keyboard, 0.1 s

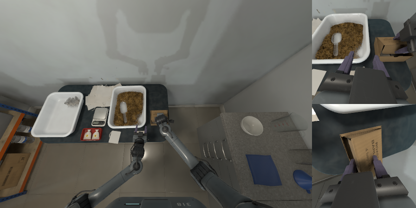R 33 881 256, -1 94 34, -2 -34 94, 52. L -117 832 165, -2 52 85, 98 17 -8, 60. Base. Head 0 66. Camera 993, 0 91 41, 100 0 0

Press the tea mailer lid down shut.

R> f2 s2
